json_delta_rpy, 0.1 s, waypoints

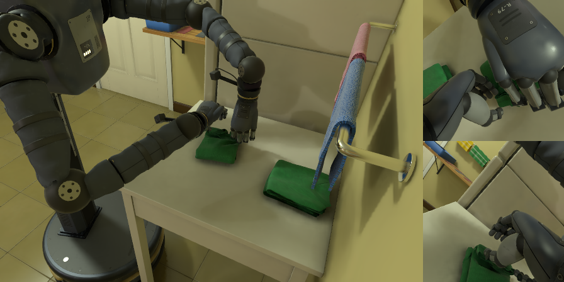R 476 34 874, 19 52 -83, 17 82 55, 27, tips 15 26 124, 21 68 125, 4 68 125, -12 69 122, -27 70 109. L 573 10 872, 7 55 -83, 12 82 56, 27, tips 15 -26 124, 21 -68 125, 4 -68 125, -13 -68 122, -28 -70 109. Base. Camera 571 -769 1422, -9 79 -61, 99 14 4

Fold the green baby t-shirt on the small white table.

{"right": {"position": {"x": -0.7, "y": -4.8, "z": 13.6}, "rotation": {"roll": -1.2, "pitch": 0.4, "yaw": 0.2}, "grip": 0.29, "thumb": {"thumb_x": 0.1, "thumb_y": -0.3, "thumb_z": 0.0}, "index": {"index_x": 0.0, "index_y": 0.1, "index_z": 0.0}, "middle": {"middle_x": 0.0, "middle_y": 1.0, "middle_z": 0.0}, "ring": {"ring_x": 0.0, "ring_y": 0.4, "ring_z": 0.0}, "little": {"little_x": -0.1, "little_y": 0.1, "little_z": 0.0}}, "left": {"position": {"x": -0.9, "y": -3.8, "z": 13.7}, "rotation": {"roll": -1.9, "pitch": 0.1, "yaw": 0.1}, "grip": 0.31, "thumb": {"thumb_x": 0.0, "thumb_y": 1.6, "thumb_z": 0.0}, "index": {"index_x": 0.0, "index_y": -1.4, "index_z": 0.0}, "middle": {"middle_x": 0.0, "middle_y": -1.4, "middle_z": 0.0}, "ring": {"ring_x": 0.0, "ring_y": -1.7, "ring_z": 0.0}, "little": {"little_x": 0.0, "little_y": -1.6, "little_z": 0.0}}}
